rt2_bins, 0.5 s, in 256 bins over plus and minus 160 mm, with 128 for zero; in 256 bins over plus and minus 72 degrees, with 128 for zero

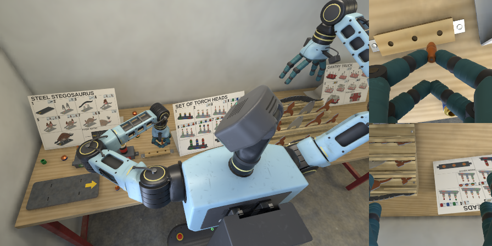R 328 -343 532, 0 0 -100, 0 100 0, 112, tips 19 -66 131, 19 66 131, -19 66 131, -19 -66 131. L 423 183 117, 0 0 -100, -22 -98 0, 4, tips 19 11 130, 19 -9 130, -19 -6 128, -19 6 128. Base. Camera -176 232 922, 65 -18 -74, -21 -98 5

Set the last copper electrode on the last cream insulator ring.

0 128 128 128 128 128 128 0 128 128 128 128 128 128 128 128 128 128 128 128 134 203 165 128 128 140 255 128 128 128 128 128 128 128 128 128 128 128 128 128 128 128
